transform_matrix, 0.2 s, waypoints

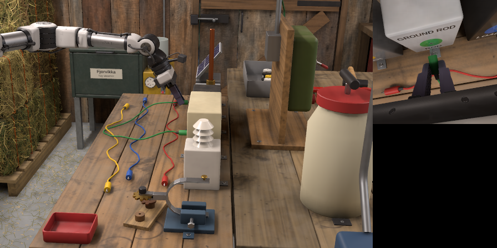R 875 290 57, 50 -2 -87, -4 -100 0, 15. Camera 917 -1412 605, -1 94 -35, 100 2 1
matrix: 0.866 -0.038 0.499 0.875 -0.031 -0.999 -0.021 0.290 0.499 0.002 -0.867 0.057; gripper: 0.015

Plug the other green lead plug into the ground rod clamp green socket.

matrix: 0.866 -0.045 0.499 0.885 -0.038 -0.999 -0.024 0.288 0.499 0.002 -0.867 0.057; gripper: 0.000
